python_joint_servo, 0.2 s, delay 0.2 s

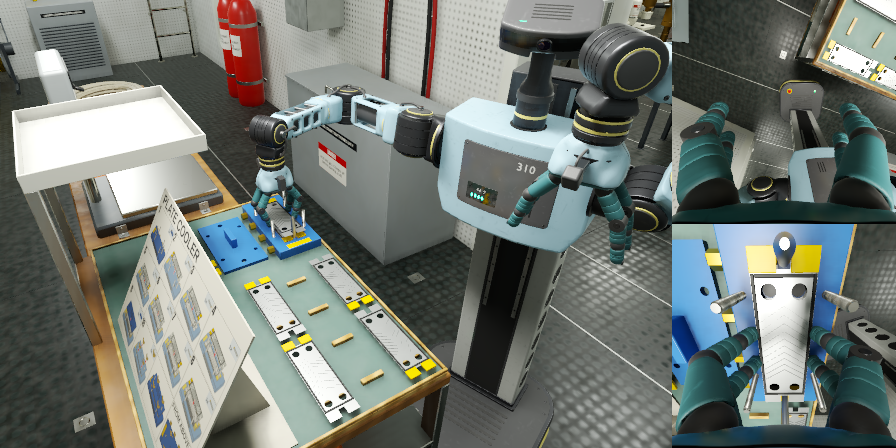R joints 100 114 -95 121 -89 95 28, 293 -482 59, 1 3 -100, -94 34 1, 51, tips 19 -33 131, 19 34 131, -19 34 131, -19 -33 131. L joints 156 39 -118 97 -40 104 -39, 372 175 341, 0 0 -100, 0 -100 0, 112, tips 19 66 131, 19 -66 131, -19 -66 131, -19 66 131. Torso joints 628. Base. Camera 969 270 710, -63 -53 -56, -63 77 -2
right.servo_j([1.743, 1.987, -1.649, 2.112, -1.560, 1.663, 0.480])
right.gripper.move(0.051)
right.move_thumb(0.019, -0.033, 0.131)
right.move_index(0.019, 0.034, 0.131)
right.move_middle(-0.019, 0.034, 0.131)
right.move_ring(-0.019, -0.033, 0.131)
left.servo_j([2.723, 0.688, -2.052, 1.693, -0.703, 1.811, -0.677])
left.gripper.move(0.112)
left.move_thumb(0.019, 0.066, 0.131)
left.move_index(0.019, -0.066, 0.131)
left.move_middle(-0.019, -0.066, 0.131)
left.move_ring(-0.019, 0.066, 0.131)
torso.move(0.628)
base.move(0.000, 0.000, 0.000)

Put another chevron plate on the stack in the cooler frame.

right.servo_j([1.730, 1.982, -1.654, 2.130, -1.589, 1.657, 0.499])
right.gripper.move(0.037)
right.move_thumb(0.019, -0.031, 0.131)
right.move_index(0.019, 0.030, 0.130)
right.move_middle(-0.019, 0.029, 0.131)
right.move_ring(-0.019, -0.030, 0.131)
